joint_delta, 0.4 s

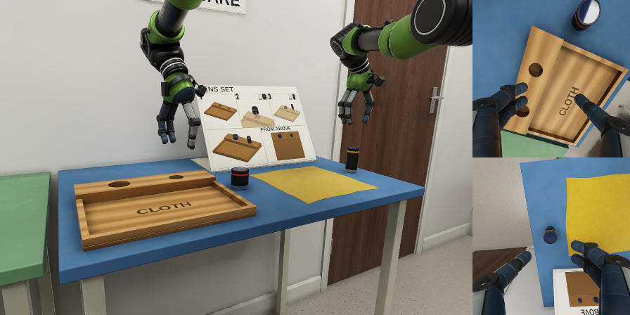R joints 33 -1 97 -38 -84 -107, 379 -495 173, 0 0 -100, 27 96 0, 61, tips 0 -40 146, 12 38 146, -12 38 146. L joints -18 43 26 12 -107 18, 568 36 138, 0 0 -100, -100 0 0, 72, tips 0 45 145, 12 -44 146, -12 -44 146. Torso joints 831. Base. Camera -50 468 268, 68 -69 -22, -71 -71 2

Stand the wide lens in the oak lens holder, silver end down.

R500501491499506505501t500500499i500501500m500501500 L500520453499527495501t500500500i500500500m500500500 T485 B500500500
